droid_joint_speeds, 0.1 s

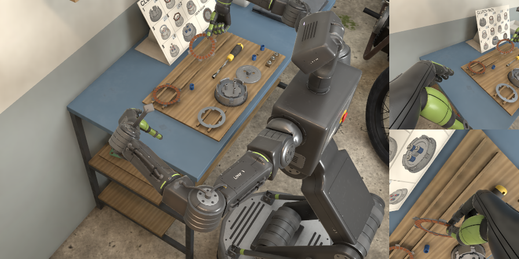R joints 77 45 -65 53 93 -94 97, 584 -314 131, 0 84 -54, 1 -54 -84, 0, tips 14 41 124, 17 54 125, 7 44 69, -10 40 61, -21 39 56. L joints -16 104 19 101 146 -55 -5, 425 305 282, -21 -61 -77, -94 33 -1, 96, tips 15 12 123, 21 -106 124, 4 -106 125, -13 -107 122, -28 -104 102. Torso joints 389. Base. Camera -203 1028 1434, 34 -53 -78, -84 -55 1

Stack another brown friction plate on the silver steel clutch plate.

[-0.30, 0.51, 0.19, 1.21, 0.26, 0.03, 0.60, 1.00, 0.000, 0.000, 0.000, 0.000, 0.000, 0.000, 0.000, 0.000, -0.012, 0.001, -0.002, -0.026, -0.001, 0.002, -0.012, -0.01, 0.00, 0.00, -0.01, 0.01, 0.00, -0.01, 0.00, 0.000, 0.000, 0.000, 0.000, 0.000, 0.000, 0.000, 0.000, 0.000, 0.000, 0.000, 0.000, 0.000, 0.000, 0.000, 0.000, 0.000, 0.000, 0.00]
